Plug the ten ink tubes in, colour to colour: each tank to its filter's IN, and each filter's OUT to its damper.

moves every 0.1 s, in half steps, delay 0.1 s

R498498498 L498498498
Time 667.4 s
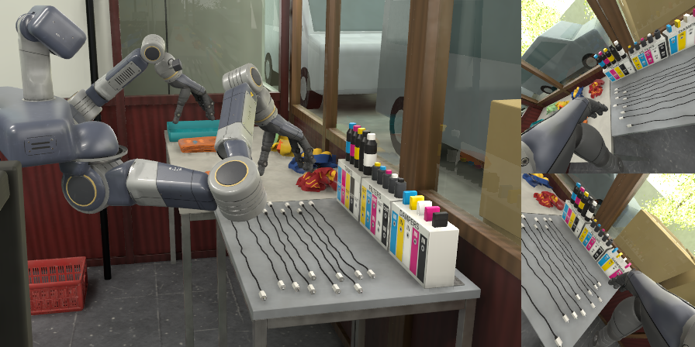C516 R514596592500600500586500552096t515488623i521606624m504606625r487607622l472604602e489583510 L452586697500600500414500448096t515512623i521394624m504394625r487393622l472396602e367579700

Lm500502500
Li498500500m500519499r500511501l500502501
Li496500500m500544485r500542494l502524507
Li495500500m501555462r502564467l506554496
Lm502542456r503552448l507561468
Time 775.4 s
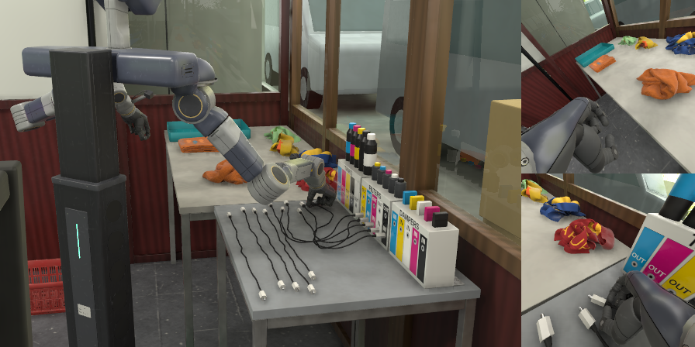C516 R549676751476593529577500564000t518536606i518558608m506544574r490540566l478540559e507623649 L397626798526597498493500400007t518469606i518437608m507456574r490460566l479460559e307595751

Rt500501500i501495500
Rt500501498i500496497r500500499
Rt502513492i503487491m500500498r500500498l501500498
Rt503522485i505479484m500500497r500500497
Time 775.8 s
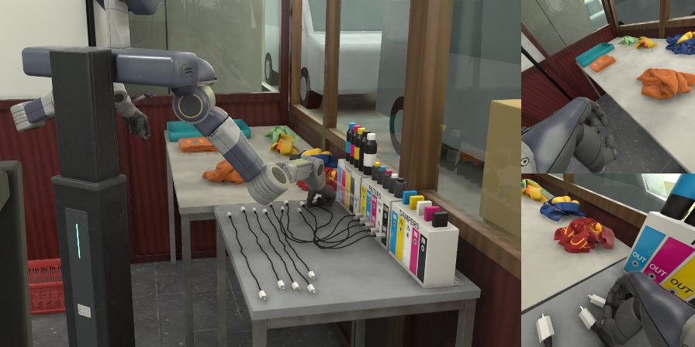C516 R549676751476593529577500564000t518536606i519554608m506544574r490540566l478540559e506623649 L397626798526597498493500400007t518469606i518437608m507456574r490460566l479460559e307595751

Rt503524484i505478483m500500497r500500497l501500497
Rt503522486i505480486m500500497r500500497
Rt503518489i504484489m500500497r500500497l501500498
R500494498t502515492i503487492m500500497r500500497l500500498
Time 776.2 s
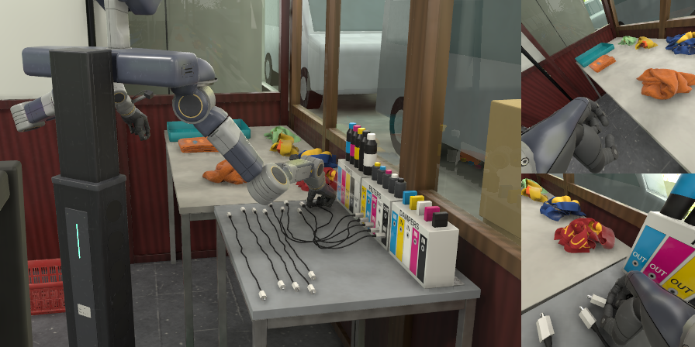C516 R549676751476593529577500564000t517538605i519552606m506544570r490540563l479540556e506623649 L397626798526597498493500400007t518469606i518437608m507456574r490460566l479460559e307595751

R499480496502502500500t502512494i502489494m500500497r500500497l500500498e507492495
R495462495502506502500m500500497r500500497l500500498
R491446491501522504500m500500497r500501497l500501498
R492436483501542508500
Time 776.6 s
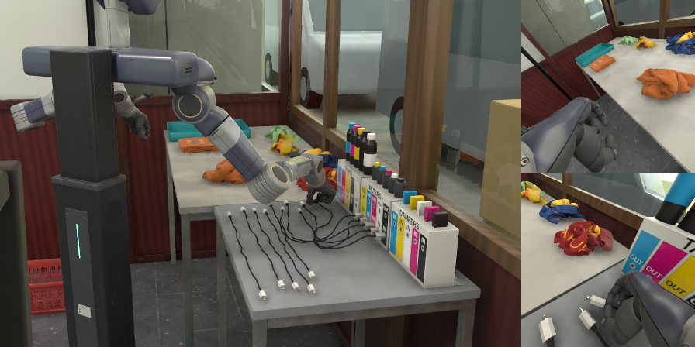C516 R549672751476592530578500562000t517537606i519552608m506544566r491539559l479540554e507622648 L397626798526597498493500400007t518469606i518437608m507456574r490460566l479460559e307595751

R493432473503556510500t502514492i502487492m500501497l500501498
R494434465505564511500t503517490i503485489r499501499
R495442457505568511500t503519488i503483487l500501499e475522505
R498452451504568513500t503521486i504481486r499502499l500501499e483516510
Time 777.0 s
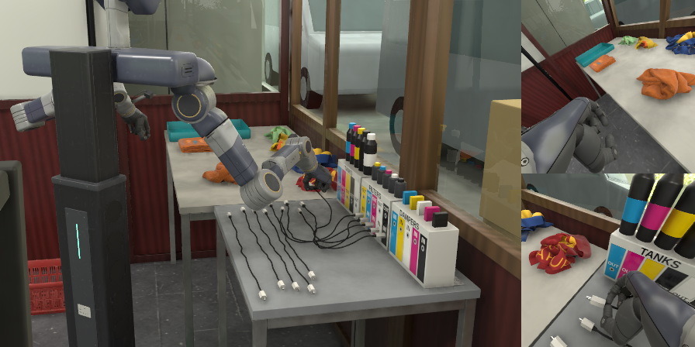C516 R548658746484590540596505528000t517537606i519552608m506545563r490540557l479541552e501627646 L397626798526597498493500400007t518469606i518437608m507456574r490460566l479460559e307595751

R503464448502568512500t504523484i505479484e484514514
R503474446502568512500t505525481i506477481e488510519
R505486446502566512500r500501499e491508519
R507496446502566512500e495506520
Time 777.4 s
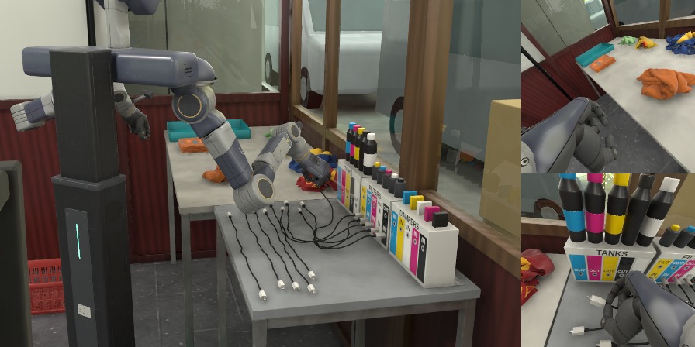C516 R549650737497588547598512484000t517538606i519552607m506545563r490542556l478542551e497631649 L397626798526597498493500400007t518469606i518437608m507456574r490460566l479460559e307595751

R511504447502568512500e499504522
R515512449502568512500e503502523
R518520454502568512500t504524483i505479483e505500525
R522526458504566513500t504522485i505481485e509496527
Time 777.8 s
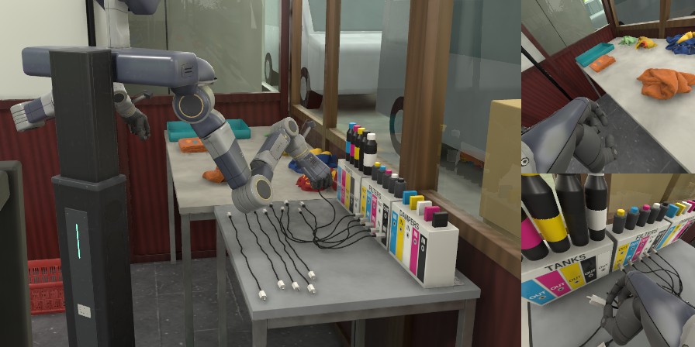C516 R552649725514587547576521439000t517538606i519552607m506545562r490543556l478542551e496632653 L397626798526597498493500400007t518469606i518437608m507456574r490460566l479460559e307595751

R525534465505566511500t504518489i504484489m500501499r500501499l500500499e512492530
R526538471503566510500t503514492i503487492e518490535
R525536481503558510500t503513493i503488493
R523532491503546508500
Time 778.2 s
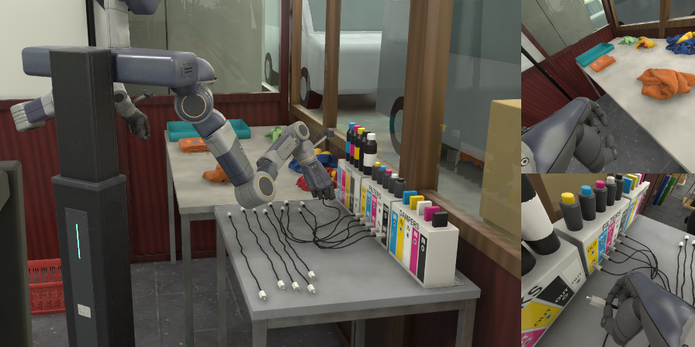C516 R558657716530588538529529409000t517538606i519552608m506546562r490543555l478542550e498631659 L397626798526597498493500400007t518469606i518437608m507456574r490460566l479460559e307595751

R521528495501526504500
R516526498500510502500
R512516500
R506506499
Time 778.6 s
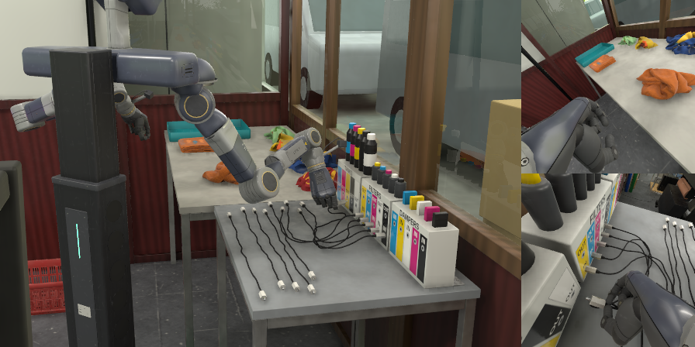C516 R563664715534589531506531405000t516537607i519552608m506546562r490543555l478542550e501629664 L397626798526597498493500400007t518469606i518437608m507456574r490460566l479460559e307595751

R500502498502500500500
R498500498
hold
hold
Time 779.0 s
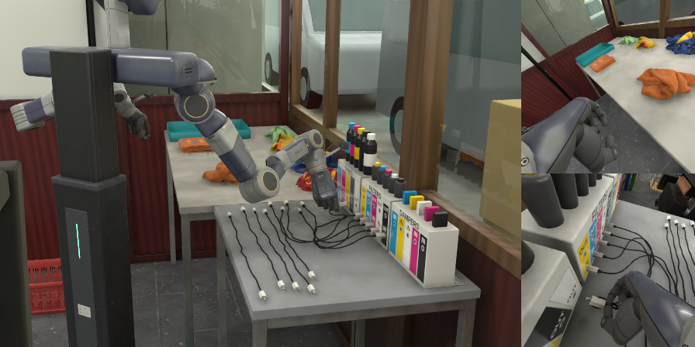C516 R564665715534589532506532405000t516537607i519552608m506546562r490543555l478542550e501629664 L397626798526597498493500400007t518469606i518437608m507456574r490460566l479460559e307595751

R514504500499502510500
R528508504497506520500
R526506505498504516500
R518500502
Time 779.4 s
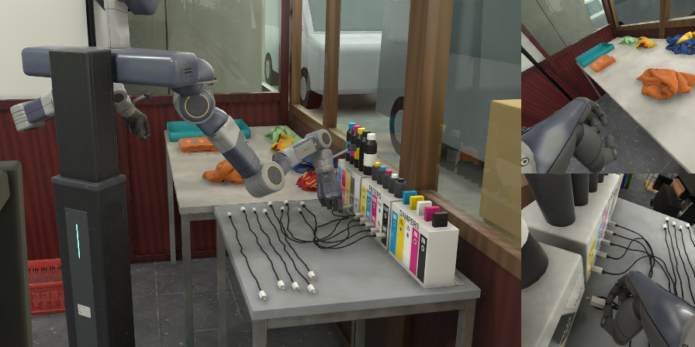C516 R567666715526592530500531405000t516537607i519552608m506546562r490543555l478542550e504625667 L397626798526597498493500400007t518469606i518437608m507456574r490460566l479460559e307595751

R512498500i503488492m500499501r500500501l501500501
R510496499
R512490502503502494500
R516482502504504488500t503515491i503487491
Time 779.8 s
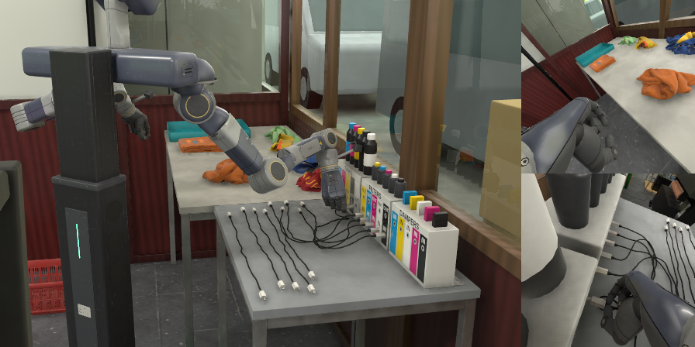C516 R570666716525592529500530405000t516537607i519552608m506545562r490543556l478542551e507623669 L397626798526597498493500400007t518469606i518437608m507456574r490460566l479460559e307595751

R514486500t504518489i504484489
Rt505520487i504482486
R512496498501500496500t505522485i505480484
Rt506524483i506478482
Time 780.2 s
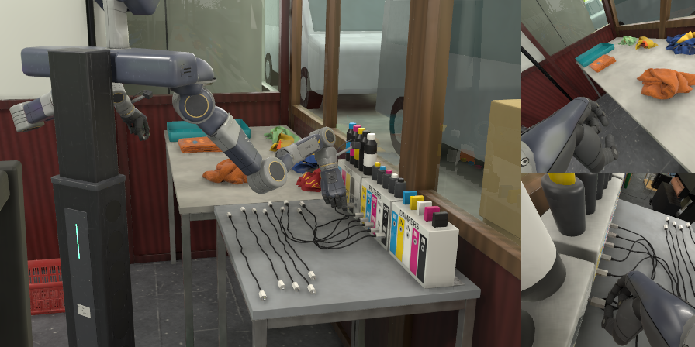C516 R570664716529591530500531405000t515538607i519553608m506545562r490543556l478542551e507623669 L397626798526597498493500400007t518469606i518437608m507456574r490460566l479460559e307595751

R512496500t506526480i506476479
hold
R512494500t507526480
R514494500502500496500
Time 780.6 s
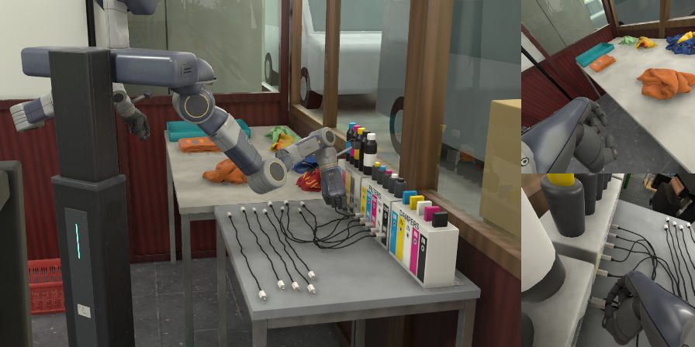C516 R571664716530591530500531405000t515538607i519553608m506545562r490543556l478542551e506623669 L397626798526597498493500400007t518469606i518437608m507456574r490460566l479460559e307595751

R516492502503502492500
R520492503503502490500
R522494505504502488500
R526494505504502488500
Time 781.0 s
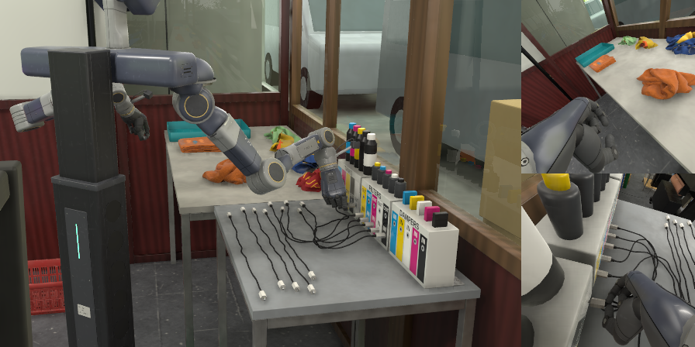C516 R571664716533590530499532405000t514539606i519553608m506545562r490543556l478542551e506624669 L397626798526597498493500400007t518469606i518437608m507456574r490460566l479460559e307595751

R529492506501502490500
R531492506
R535492507
R537492507
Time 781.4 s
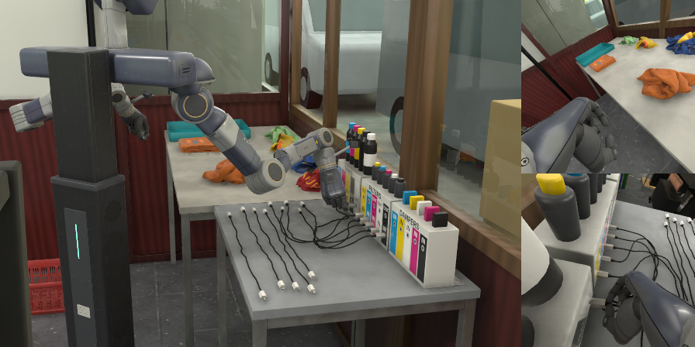C516 R572664716536588529498532405000t514540606i519555608m506545562r490543556l478542551e506624669 L396626798526597498493500400007t518469606i518437608m507456574r490460566l479460559e308595751

R537492507503498494500
hold
hold
R527494508e512488500
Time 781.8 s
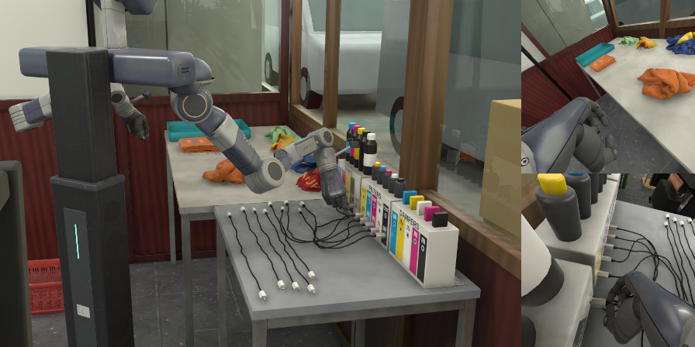C516 R572664716536589529498532405000t514541605i519556607m506545562r490543556l478542551e506624669 L396626798526596498493500400007t518469606i518437608m507456574r490460566l479460559e308595751

R519496507502498496500
R517496506502496500500
R515496506
R519494507501498496500
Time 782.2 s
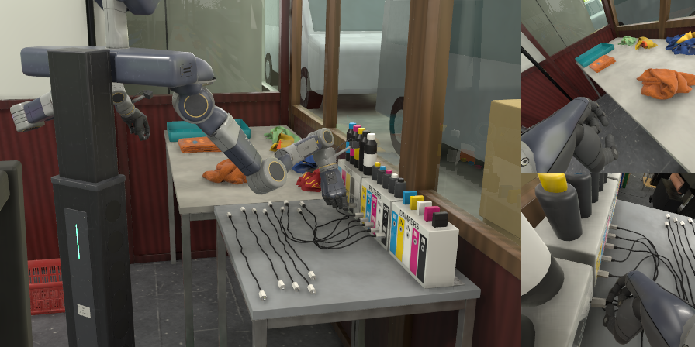C516 R572664716535589530499532405000t514541605i519555607m506545562r490543556l478542551e506623668 L397626798526597498493500400007t518469606i518437608m507456574r490460566l479460559e308595751

R523494507501500492500
R527494508
R531492508
R535492509
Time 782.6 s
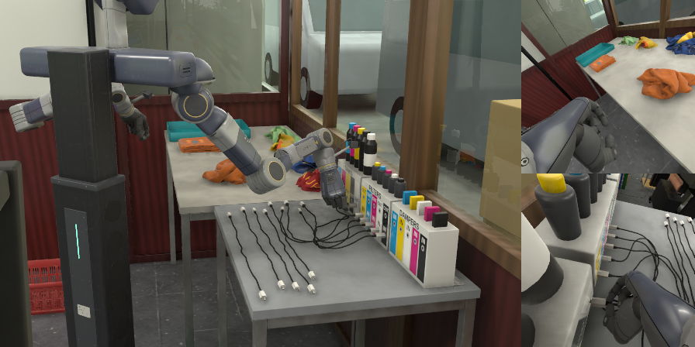C516 R572664716537588529498532405000t514541605i519556607m506545562r490543556l478542551e506623669 L396626798526597498493500400007t518469606i518437608m507456574r490460566l479460559e308595751

R537492509
hold
hold
R527494510
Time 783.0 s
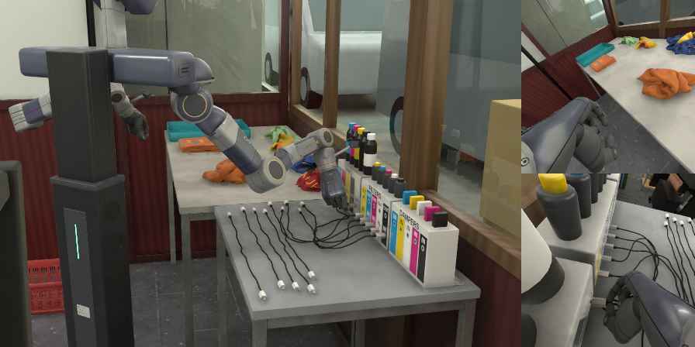C516 R572664716536589529498532405000t514542605i519556607m506545562r490543556l478542551e507623669 L396626798526596498493500400007t518469606i518437608m507456574r490460566l479460559e308595751

R519496509502496496500
R515496506502496500500
hold
R519494507502498496500
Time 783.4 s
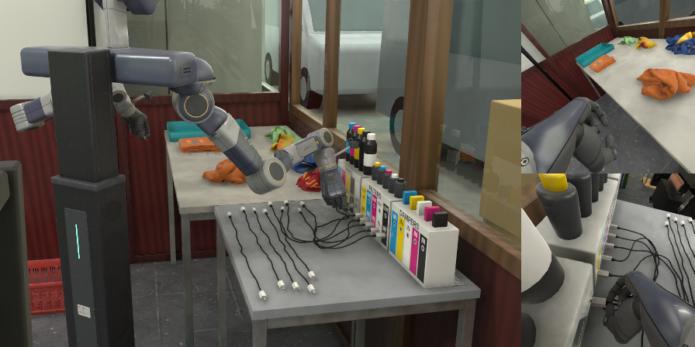C516 R572664716536589530499532405000t514541605i519556607m506545562r490543556l478542551e506623669 L397626798526597498493500400007t518469606i518437608m507456574r490460566l479460559e308595751

R523494509503500494500
R527494508
R531492508503498494500
R533492510
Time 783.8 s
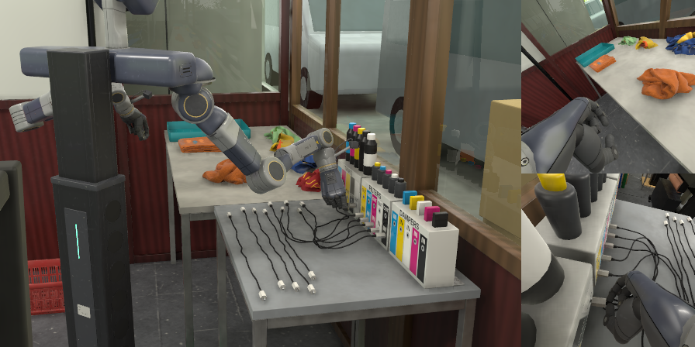C516 R572664716536588529498532405000t514542605i519556607m506545562r490543556l478542551e506623669 L396626798526597498493500400007t518469606i518437608m507456574r490460566l479460559e308595751

R535492509
hold
hold
R512490502
